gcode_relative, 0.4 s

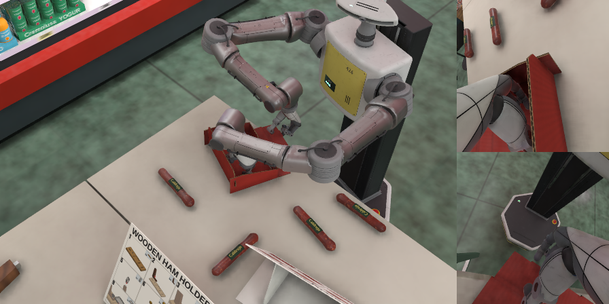R 370 -33 0, 54 -8 -84, -83 11 -55, 28, tips 15 20 122, 17 82 123, 7 47 80, -11 43 71. L 593 43 17, 2 -41 -91, 34 -86 39, 27, tips 15 -20 122, 17 -81 123, 7 -47 80, -11 -44 72. Base. Camera 1235 1050 1512, -33 -55 -76, -86 51 0

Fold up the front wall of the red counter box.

T1 G91 G1 X21.9 Y-2.9 Z0.7 A0.0 B0.0 C0.0 S27.3
T2 G91 G1 X0.0 Y0.0 Z0.0 A0.0 B0.0 C0.0 S37.2
